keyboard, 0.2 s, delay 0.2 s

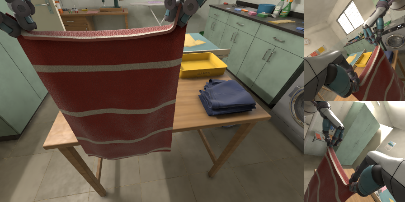R 43 40 270, -26 95 18, -77 -32 55, 0, tips 21 47 154, 31 63 155, 4 59 153. L -192 42 226, 18 95 26, -55 32 -77, 0, tips 18 -44 153, 30 -61 155, 7 -63 155. Base. Head -10 42. Camera 465, 0 67 74, 100 0 0

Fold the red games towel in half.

R> a1 f23 w1 k1 l1 L> f22 w2 k1
